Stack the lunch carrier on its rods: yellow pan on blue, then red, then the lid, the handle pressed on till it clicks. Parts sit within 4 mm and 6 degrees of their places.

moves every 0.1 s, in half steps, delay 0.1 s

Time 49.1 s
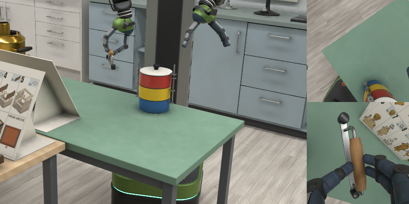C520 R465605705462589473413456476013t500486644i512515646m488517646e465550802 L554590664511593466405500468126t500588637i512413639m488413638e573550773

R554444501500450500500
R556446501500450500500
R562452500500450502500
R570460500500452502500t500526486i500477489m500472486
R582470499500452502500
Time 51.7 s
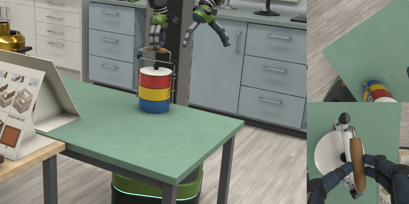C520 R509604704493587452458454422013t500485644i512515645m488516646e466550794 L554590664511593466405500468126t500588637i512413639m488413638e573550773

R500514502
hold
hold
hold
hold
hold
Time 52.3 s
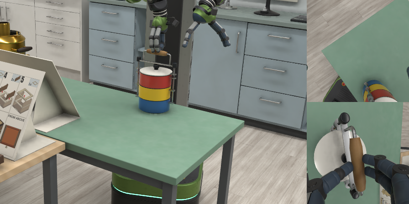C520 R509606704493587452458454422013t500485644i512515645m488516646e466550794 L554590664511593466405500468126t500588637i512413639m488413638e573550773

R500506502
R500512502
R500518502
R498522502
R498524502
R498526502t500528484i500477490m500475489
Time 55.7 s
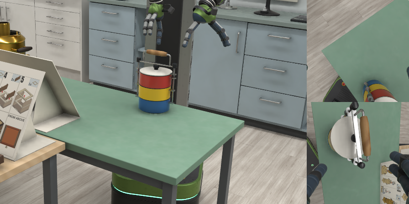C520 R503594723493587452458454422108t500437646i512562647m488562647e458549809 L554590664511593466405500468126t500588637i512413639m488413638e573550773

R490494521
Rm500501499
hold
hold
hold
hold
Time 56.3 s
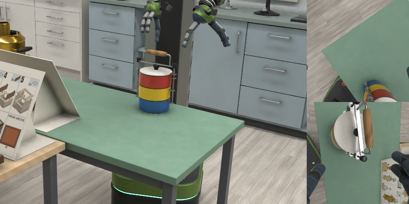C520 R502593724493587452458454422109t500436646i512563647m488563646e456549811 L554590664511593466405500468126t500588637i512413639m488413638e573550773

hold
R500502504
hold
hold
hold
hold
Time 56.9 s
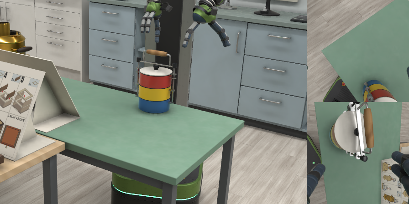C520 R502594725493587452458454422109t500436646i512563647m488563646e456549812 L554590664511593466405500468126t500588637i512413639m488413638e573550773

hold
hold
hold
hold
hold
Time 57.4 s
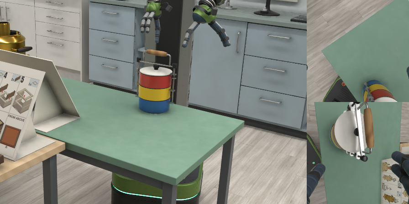C520 R502594725493587452458454422109t500436646i512563647m488563646e456549812 L554590664511593466405500468126t500588637i512413639m488413638e573550773

done
